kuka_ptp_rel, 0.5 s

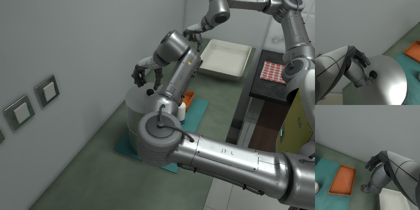R joints 43 104 -28 111 -101 74 -127, 524 -465 1191, 0 0 -100, 91 -41 0, 56, tips 13 15 134, 26 87 135, 6 87 135, -10 44 72. L joints 93 25 -67 102 60 -88 79, 625 -140 1195, 0 0 -100, -96 29 0, 42, tips 14 -22 134, 25 -80 135, 6 -80 135, -11 -80 131. Torso joints 781. Base. Camera 371 621 1775, 21 -73 -65, -96 -28 1

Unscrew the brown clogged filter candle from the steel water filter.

R: PTP_REL {A1 0.04, A2 -0.05, A3 0.01, A4 0.04, A5 -0.04, A6 0.08, A7 0.05}
R: GRIP(55.2)
L: PTP_REL {A1 -2.49, A2 -0.17, A3 -1.59, A4 1.43, A5 -2.77, A6 0.81, A7 1.27}
L: GRIP(32.9)
L: SET_thumb({thumb_x 0.8, thumb_y -3.7, thumb_z 0.2})
L: SET_index({index_x 0.2, index_y 4.3, index_z 0.0})
L: SET_middle({middle_x 0.0, middle_y 5.1, middle_z 0.0})
L: SET_ring({ring_x 0.0, ring_y 4.9, ring_z 0.0})
